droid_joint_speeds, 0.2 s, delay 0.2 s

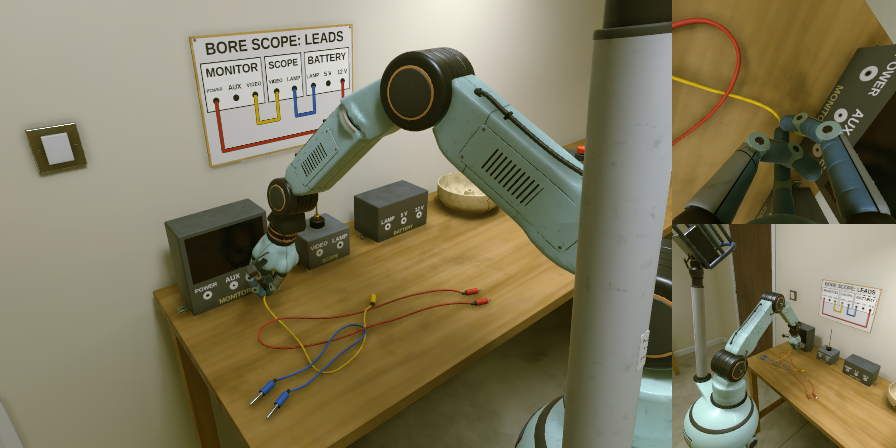R joints -16 42 86 11 27 7, 595 211 48, 26 20 -94, 97 -4 25, 12, tips 0 28 100, 7 0 143, -8 1 144. Torso joints 271. Base. Camera -180 545 629, 74 -50 -45, -57 -82 -3

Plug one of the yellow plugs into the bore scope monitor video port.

[0.03, -0.02, 0.01, -0.13, -0.11, 0.27, 0.93, 0.000, 0.000, 0.000, 0.000, 0.000, 0.000, 0.000, 0.000, 0.000, 0.000, 0.000, 0.000, 0.00]
